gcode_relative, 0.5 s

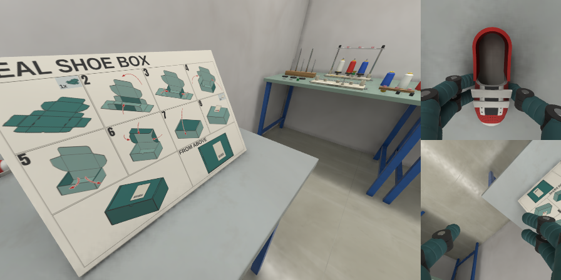R 430 -254 1188, 21 0 -98, 1 100 0, 79, tips 0 -48 146, 12 47 147, -12 47 146. L 469 563 812, -1 0 -100, 83 56 -1, 37, tips 0 28 146, 12 -25 147, -12 -27 147. Base. Head 0 32. Camera 198 0 1059, 85 0 -52, 0 -100 0

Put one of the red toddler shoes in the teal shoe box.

T1 G91 G1 X0.0 Y0.0 Z0.0 A0.0 B0.0 C0.0 S78.6
T2 G91 G1 X0.3 Y-0.1 Z25.2 A0.0 B0.0 C0.0 S22.1
T2 M100 (middle) 0.0 0.8 -1.0
